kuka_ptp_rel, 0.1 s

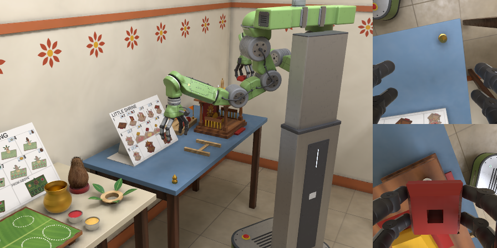R joints -2 23 67 20 123 144 -60, 614 -176 325, 0 -1 -100, -99 -10 1, 56, tips 19 -36 147, 18 37 146, -18 36 146, -18 -36 146. L joints 74 -26 80 60 61 -149 -88, 182 561 234, 0 0 -100, -27 96 0, 92, tips 19 54 147, 18 -54 147, -18 -54 146, -18 54 147. Torso joints 755. Base. Camera -1290 1354 895, 81 -47 -34, -50 -86 0

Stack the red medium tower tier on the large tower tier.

R: PTP_REL {A1 -2.33, A2 4.00, A3 -2.31, A4 -1.61, A5 0.21, A6 0.15, A7 -0.74}
R: GRIP(41.3)
L: GRIP(92.2)
